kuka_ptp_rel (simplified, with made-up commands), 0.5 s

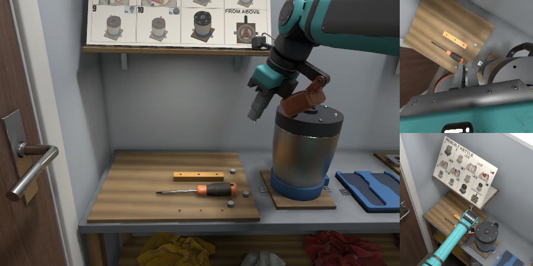R joints -24 -26 118 14 69 141, 409 210 229, 20 34 -92, 87 -50 0, 8. Base. Camera -226 185 451, 89 22 -41, 25 -97 3

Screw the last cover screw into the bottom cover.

PTP_REL {A1 5.90, A2 1.18, A3 -4.53, A4 -3.84, A5 1.25, A6 10.57}
GRIP(0.0)
